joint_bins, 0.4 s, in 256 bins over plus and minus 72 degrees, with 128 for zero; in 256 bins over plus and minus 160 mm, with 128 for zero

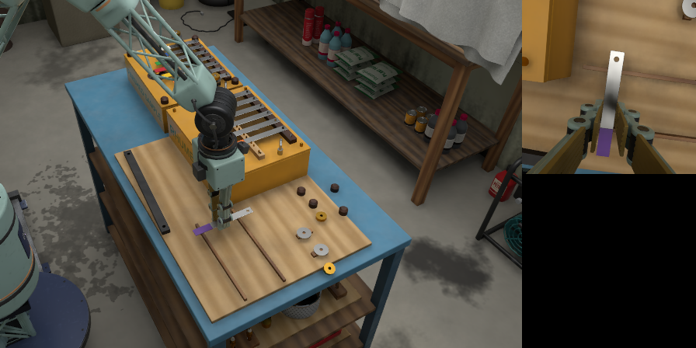R joints 35 31 111 0 37 -34, 607 -400 73, 0 -1 -100, 0 -100 1, 20. Torso joints 17. Base. Camera 206 -1215 1072, 39 62 -68, 86 -51 3

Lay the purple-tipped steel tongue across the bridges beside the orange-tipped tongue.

120 124 115 128 145 136 16 128 128 128 128
